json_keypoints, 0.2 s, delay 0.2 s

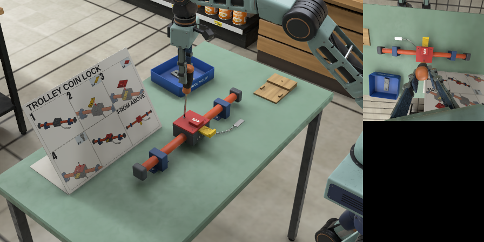R 621 141 1109, 0 0 -100, -34 94 0, 29. Base. Camera -248 1197 2025, 50 -60 -63, -77 -64 -1
{"arm": {"points": [621.0, 140.3, 1229.0, 629.4, 117.7, 1109.0, 612.9, 163.5, 1109.0]}, "base": [0.0, 0.0, 0.000]}

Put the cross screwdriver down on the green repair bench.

{"arm": {"points": [616.4, 154.1, 1268.8, 630.4, 139.9, 1148.9, 608.1, 172.0, 1148.9]}}
